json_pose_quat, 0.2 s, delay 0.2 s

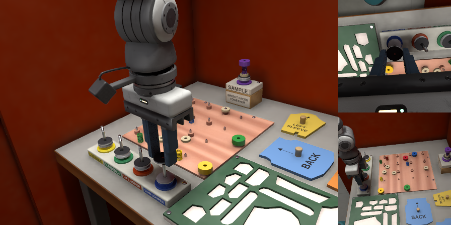R 416 -107 77, 0 1 -100, 52 85 0, 30. Base. Camera 7 -243 368, 86 25 -45, 23 -97 -9
{"arm": {"position": [0.416, -0.107, 0.077], "rotation": [0.002, -0.272, -0.962, -0.002], "gripper": 0.030}, "base": [0.000, 0.000, 0.000]}

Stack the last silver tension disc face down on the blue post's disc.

{"arm": {"position": [0.416, -0.107, 0.066], "gripper": 0.020}, "base": [0.000, 0.000, 0.001]}
